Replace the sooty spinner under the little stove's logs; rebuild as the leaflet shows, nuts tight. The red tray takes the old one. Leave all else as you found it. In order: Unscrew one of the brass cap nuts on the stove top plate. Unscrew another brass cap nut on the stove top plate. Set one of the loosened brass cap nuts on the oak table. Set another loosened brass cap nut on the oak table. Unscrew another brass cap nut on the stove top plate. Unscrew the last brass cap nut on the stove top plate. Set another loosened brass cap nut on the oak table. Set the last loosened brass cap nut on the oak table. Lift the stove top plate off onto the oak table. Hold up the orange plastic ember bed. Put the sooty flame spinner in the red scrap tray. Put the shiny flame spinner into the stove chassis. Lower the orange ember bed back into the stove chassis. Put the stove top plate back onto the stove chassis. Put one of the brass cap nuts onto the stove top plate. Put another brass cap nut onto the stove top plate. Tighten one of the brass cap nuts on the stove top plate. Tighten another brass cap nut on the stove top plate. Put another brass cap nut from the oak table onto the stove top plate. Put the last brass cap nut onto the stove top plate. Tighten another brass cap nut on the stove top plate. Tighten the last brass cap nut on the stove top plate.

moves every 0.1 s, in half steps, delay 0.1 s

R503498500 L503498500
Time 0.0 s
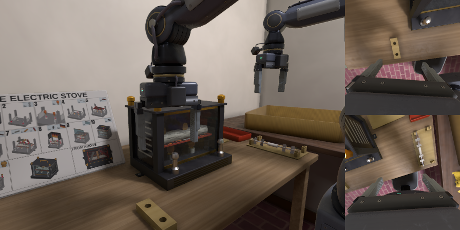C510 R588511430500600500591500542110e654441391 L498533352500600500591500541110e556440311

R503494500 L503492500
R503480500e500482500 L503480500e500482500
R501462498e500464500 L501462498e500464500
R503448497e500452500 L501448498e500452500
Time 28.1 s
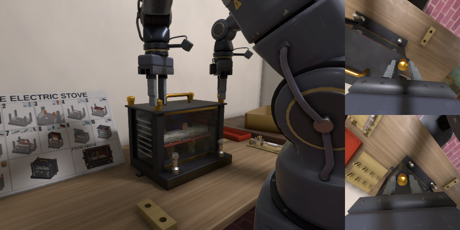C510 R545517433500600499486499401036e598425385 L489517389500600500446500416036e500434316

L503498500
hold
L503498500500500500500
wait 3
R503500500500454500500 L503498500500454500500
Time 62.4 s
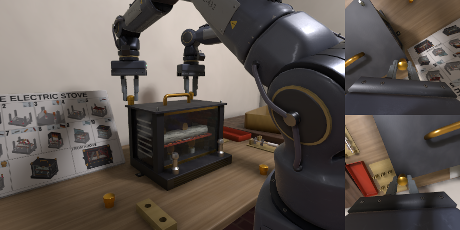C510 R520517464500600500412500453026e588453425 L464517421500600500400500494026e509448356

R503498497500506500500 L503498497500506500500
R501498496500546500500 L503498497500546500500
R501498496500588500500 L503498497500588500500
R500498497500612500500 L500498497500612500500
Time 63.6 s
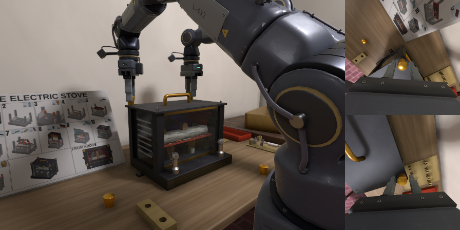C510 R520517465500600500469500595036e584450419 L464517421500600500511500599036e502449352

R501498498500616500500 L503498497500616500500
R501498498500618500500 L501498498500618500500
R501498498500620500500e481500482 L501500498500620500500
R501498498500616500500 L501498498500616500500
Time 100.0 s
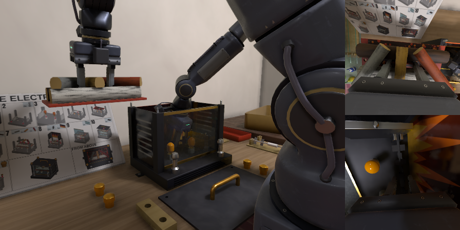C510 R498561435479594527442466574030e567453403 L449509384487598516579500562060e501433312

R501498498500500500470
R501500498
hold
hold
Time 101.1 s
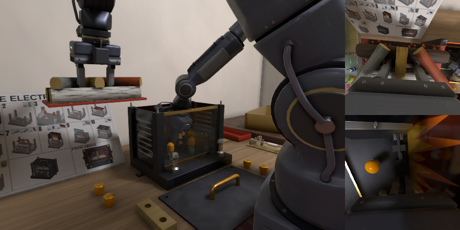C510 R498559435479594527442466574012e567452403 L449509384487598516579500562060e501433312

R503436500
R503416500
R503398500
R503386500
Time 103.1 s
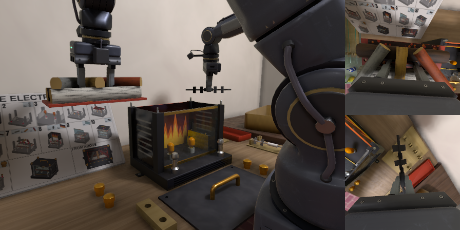C510 R543513482501598520504480598012e597438414 L449509384487598516579500562060e501433312

R580504582493536502500
R579512581493538502500
R576524578493540502500
R565546573493542502500
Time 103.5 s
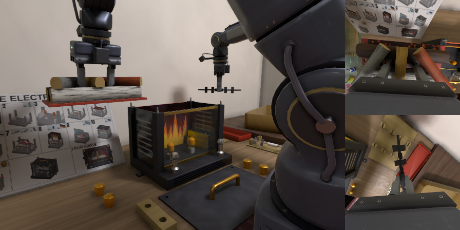C510 R559515499504599514530486594012e599445424 L449509384487598516579500562060e501433312

R552570563492544504500
R537590547493542505500
R525600536493538505500
R516606528496536505500
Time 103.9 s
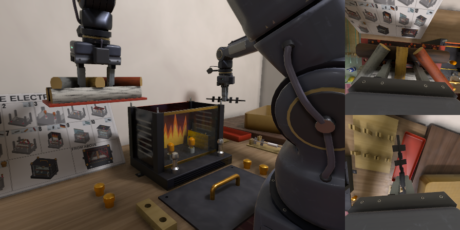C510 R569533512504600506560493580012e599462437 L449509384487598516579500562060e501433312

R514612527495538506500
R513608528495536506500
R513600526495534506500
R509578517499526504500
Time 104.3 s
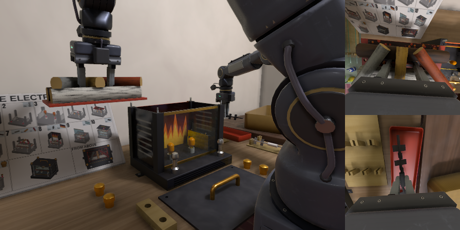C510 R572555518502600501578498562012e598480445 L449509384487598516579500562060e502433312

R506552512500518503500
R503522505500508503500
R503510500499504502500
hold
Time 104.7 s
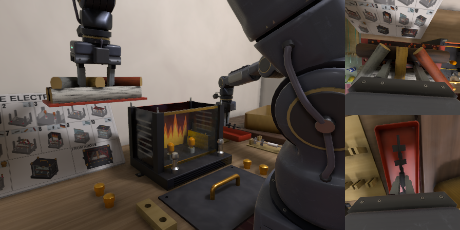C510 R573563520500600500583500555012e599486447 L449509384487598516579500562060e502433312

hold
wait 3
R500496497
hold
hold
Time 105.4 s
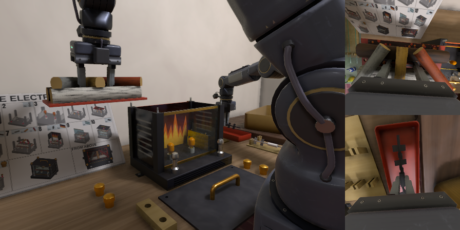C510 R572562519500600500584500555012e599487447 L449509384487598516579500562060e502433312

hold
R501514496
R502530494500498500500
R502544494
R501542496
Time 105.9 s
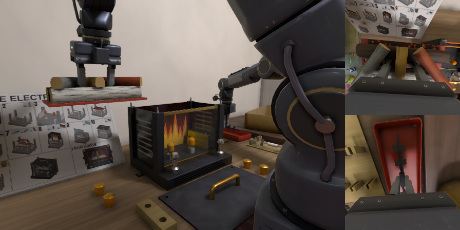C510 R572567519500600500583500556012e598488447 L449509384487598516579500562060e502433312

R501534496
R503520497
R503508497
R501500498
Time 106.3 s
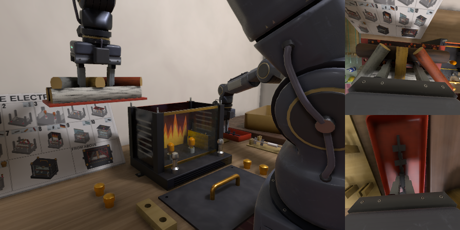C510 R572573519500600500583500556012e598492448 L449509384487598516579500562060e502433312

hold
hold
R503500497500500500520
hold
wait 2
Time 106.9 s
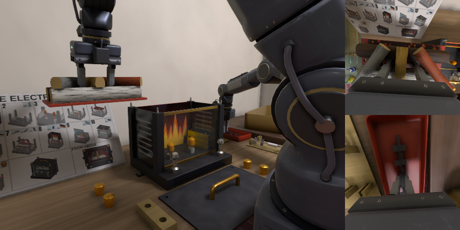C510 R572573519500600500583500556012e598492448 L449509384487598516579500562060e502433312

hold
hold
R501494498
R501480498
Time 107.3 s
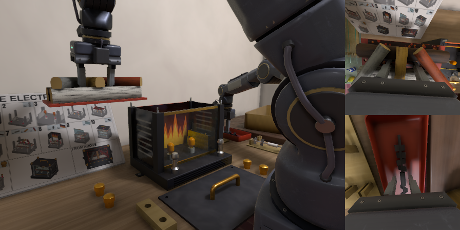C510 R572573519500600500583500556032e598492448 L449509384487598516579500562060e502433312

R501462498
R503444497
R505436491
R515446471500498500500
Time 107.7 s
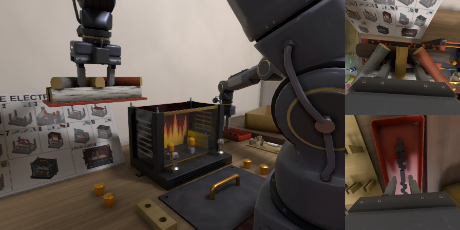C510 R572566519500600500583500556032e599485447 L449509384487598516579500562060e502433312

R528462448
R541480430500498500500
R550488412500496500500
R554496400500496500500
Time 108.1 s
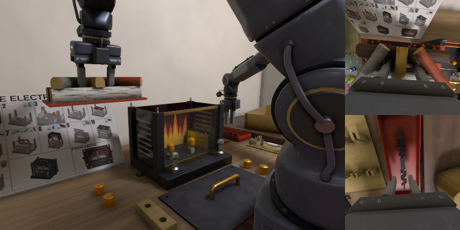C510 R577559510500600500582500557032e602469442 L449509384487598516579500562060e502433312

R557498397500496500500
R558500395
R556500399497496500500e531438455
R557500397
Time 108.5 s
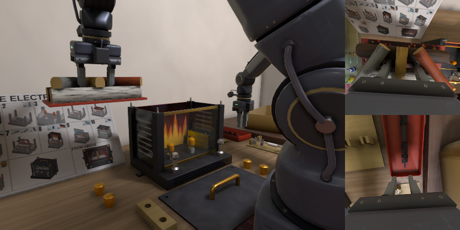C510 R588559490500600501581499559032e610450433 L449509384487598516579500562060e501433312

R556500399498496499500
R557500400
R556498401498496499500
R549498414
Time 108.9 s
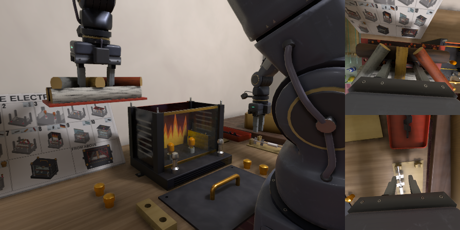C510 R599559470500600501579499561032e617439423 L449509384487598516579500562060e501433312

R536498436
R520500462
hold
R504500495500498500500
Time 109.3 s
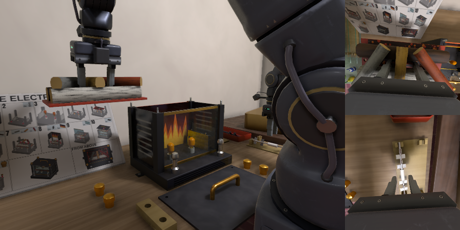C510 R607559456500600500579500562032e623434417 L449509384487598516579500562060e501433312

R501498498
hold
hold
R503512497
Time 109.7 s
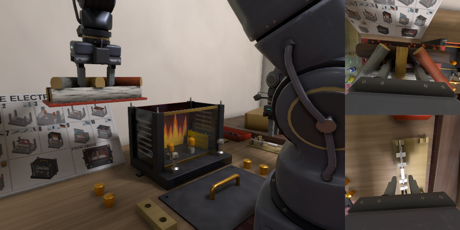C510 R607559456500600500578499562032e623434416 L449509384487598516579500562060e501433312

R504528495
R504540495499502502500
R504544498
R503542500500500500500
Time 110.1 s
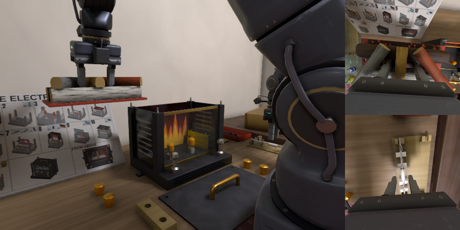C510 R607564455500600500578500562032e622436420 L449509384487598516579500562060e501433312

R501536498
R501520498
hold
R501498498
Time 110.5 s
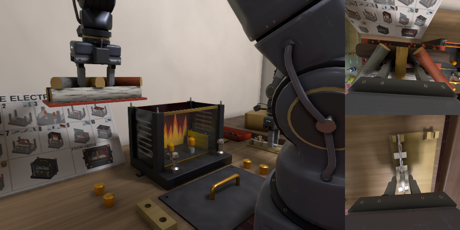C510 R608571455500600500578500562032e619441425 L449509384487598516579500562060e501433312

R501498498500500500468
hold
R501500498
hold
hold
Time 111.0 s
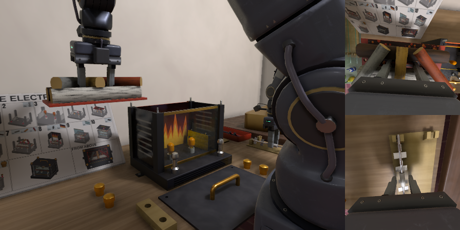C510 R608571455500600500578500562025e619441425 L449509384487598516579500562060e501433312

hold
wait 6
R502500501
hold
hold
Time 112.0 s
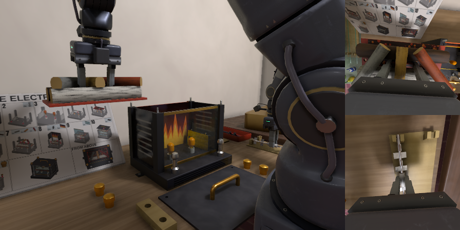C510 R608571455500600500578500562012e619441425 L449509384487598516579500562060e501433312

hold
R501484498
R501468498
R496448499500498500500
R489434501501494498500
